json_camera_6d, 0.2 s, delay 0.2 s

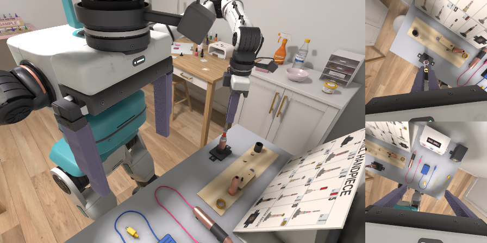R -72 49 313, -4 79 61, -52 51 -69, 128. L 162 -14 700, -4 79 61, -11 60 -79, 11. Base. Camera 588, 4 -79 -61
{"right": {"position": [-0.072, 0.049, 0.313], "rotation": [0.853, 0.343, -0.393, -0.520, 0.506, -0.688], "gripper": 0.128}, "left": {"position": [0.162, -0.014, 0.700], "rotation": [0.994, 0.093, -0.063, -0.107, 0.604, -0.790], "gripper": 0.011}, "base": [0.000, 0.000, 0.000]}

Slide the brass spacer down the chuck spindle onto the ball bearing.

{"right": {"position": [-0.072, 0.048, 0.313], "rotation": [0.853, 0.343, -0.393, -0.520, 0.506, -0.688], "gripper": 0.128}, "left": {"position": [0.157, -0.009, 0.704], "rotation": [0.994, 0.093, -0.062, -0.106, 0.603, -0.791], "gripper": 0.000}, "base": [0.000, 0.000, 0.000]}
